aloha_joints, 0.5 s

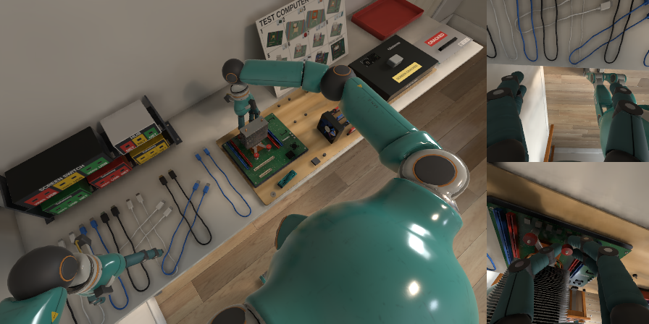R joints 97 40 -69 64 94 -101 112, 546 -135 49, -29 -4 -96, 38 -92 -8, 11, tips 0 -18 145, 12 8 147, -12 13 147. L joints 53 137 -31 131 -53 71 -65, 303 384 218, 0 0 -100, 0 -100 0, 126, tips 0 75 145, 12 -74 147, -12 -74 147. Torso joints 426. Base. Camera 133 149 795, 38 -21 -90, -58 -81 -5
[0.930, 2.389, -0.545, 2.289, -0.917, 1.243, -1.140, 1.00, 0.000, 0.075, 0.145, 0.012, -0.074, 0.147, -0.012, -0.074, 0.147, 1.688, 0.690, -1.206, 1.121, 1.638, -1.754, 1.961, 0.09, 0.000, -0.018, 0.145, 0.012, 0.008, 0.147, -0.012, 0.013, 0.147, 0.426, 0.000, 0.000, 0.000]

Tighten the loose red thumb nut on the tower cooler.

[0.929, 2.388, -0.543, 2.289, -0.918, 1.243, -1.138, 1.00, 0.000, 0.075, 0.145, 0.012, -0.074, 0.147, -0.012, -0.074, 0.147, 1.675, 0.706, -1.188, 1.130, 1.652, -1.743, 2.063, 0.00, 0.000, 0.004, 0.136, 0.012, -0.004, 0.141, -0.012, -0.006, 0.139, 0.426, 0.000, 0.000, 0.000]
